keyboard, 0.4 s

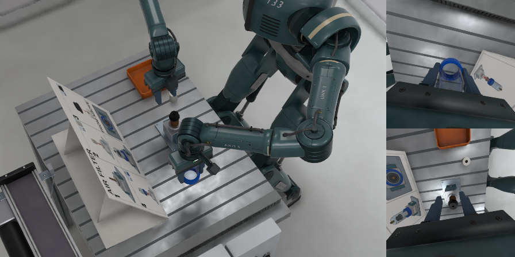R -74 1432 1088, 0 100 0, 81 0 58, 41. L -2 1477 852, -1 100 1, -86 0 -51, 51. Base. Camera 1575, 0 83 56, 100 0 0

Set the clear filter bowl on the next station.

R> d20 f2 s35 e1 L> d9 f55 s40 x13
